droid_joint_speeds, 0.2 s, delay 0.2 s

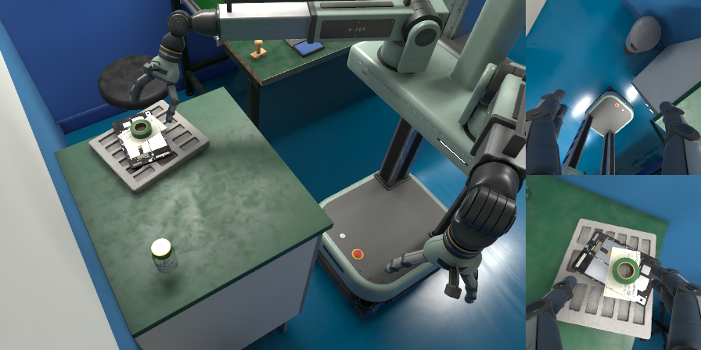R joints 26 91 216 27 -66 30, 755 -408 125, 55 19 -81, 44 -89 10, 105, tips 0 -61 146, 12 60 148, -12 62 147. L joints 26 107 111 0 -107 104, 507 390 227, 0 0 -100, 64 -77 0, 126, tips 0 75 145, 12 -74 147, -12 -74 147. Torso joints 650. Camera 960 495 997, -32 -50 -80, -85 52 2

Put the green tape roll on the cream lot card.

[0.01, 0.06, -0.032, -0.01, -0.06, 0.02, 0.13, 0.000, 0.000, 0.000, 0.000, 0.000, 0.000, 0.000, 0.000, 0.000, 0.00, 0.00, 0.000, 0.00, 0.00, 0.00, 0.00, 0.000, 0.000, 0.000, 0.000, 0.000, 0.000, 0.000, 0.000, 0.000, 0.000]
